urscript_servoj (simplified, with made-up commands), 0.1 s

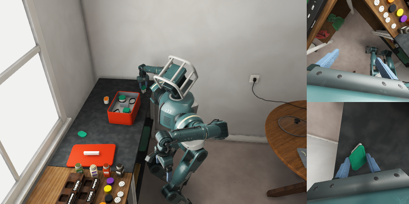R joints 91 128 -103 66 -86 79 27, -11 -756 55, 0 0 -100, 100 -1 0, 47. L joints 6 128 4 91 129 -98 4, 345 468 368, 0 0 -100, 0 -100 0, 110. Torso joints 351. Base. Camera 687 1197 1351, -31 -75 -58, -92 39 -2
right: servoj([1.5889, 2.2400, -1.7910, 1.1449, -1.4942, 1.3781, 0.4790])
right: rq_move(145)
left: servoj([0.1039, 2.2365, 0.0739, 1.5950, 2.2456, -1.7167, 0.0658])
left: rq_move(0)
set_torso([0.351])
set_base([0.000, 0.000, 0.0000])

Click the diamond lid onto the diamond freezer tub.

right: servoj([1.6018, 2.2373, -1.8168, 1.1408, -1.4945, 1.3592, 0.4776])
right: rq_move(168)
set_base([0.000, 0.000, -0.0004])
